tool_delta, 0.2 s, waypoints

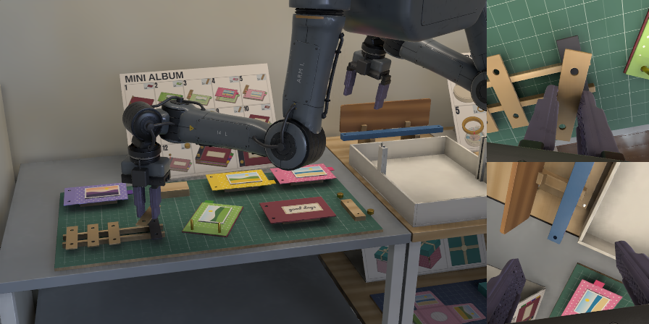R 327 510 1735, -13 98 12, 70 18 -69, 94. L -214 634 1287, -1 100 0, 98 1 -19, 23. Base. Camera 702, 0 37 93, 100 1 0

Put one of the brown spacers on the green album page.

R500500500 L509532501499501549494 B500500500
